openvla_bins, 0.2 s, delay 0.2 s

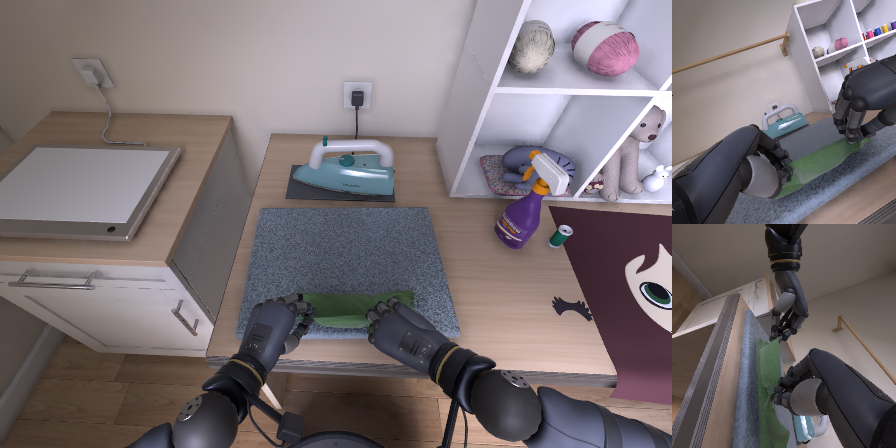R 78 176 558, -11 0 99, -88 -47 -10, 0, tips 15 41 125, 21 53 126, 4 51 127, -12 47 122, -27 49 110. L -50 168 562, 41 14 90, -11 99 -10, 0, tips 16 -45 122, 21 -56 125, 4 -54 124, -12 -52 122, -27 -54 110. Base. Head 0 50. Camera 1368, 0 -64 -77

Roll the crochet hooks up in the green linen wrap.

128 136 132 131 130 130 0 128 128 128 128 128 128 128 128 128 128 128 128 128 128 128 128 136 131 137 129 126 0 128 128 128 128 128 128 128 128 128 128 128 128 128 128 128 128 128 128 128 128
